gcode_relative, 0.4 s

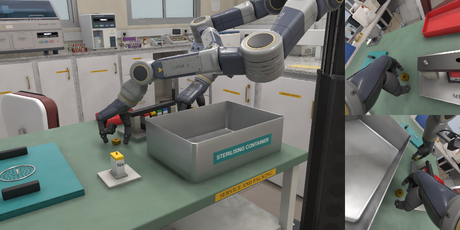R 431 145 27, 0 0 -100, 85 52 0, 32, tips 15 15 124, 15 80 125, 6 44 74, -10 41 65, -22 40 58. L 664 252 16, -1 0 -100, -98 22 1, 31, tips 15 -15 124, 15 -79 125, 6 -44 74, -10 -41 65, -22 -40 58. Base. Camera 464 1079 347, 3 -95 -30, -100 -2 -3

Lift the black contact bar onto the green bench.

T1 G91 G1 X11.4 Y-11.0 Z39.8 A-0.2 B-4.0 C15.0 S30.6
T1 M100 (index) 0.0 -1.0 0.0
T1 M100 (little) 0.5 -1.1 1.4
T2 G91 G1 X0.0 Y0.0 Z0.0 A0.0 B0.0 C0.0 S30.8
T2 M100 (ring) 0.0 0.9 0.9
T2 M100 (little) 0.0 1.0 1.2
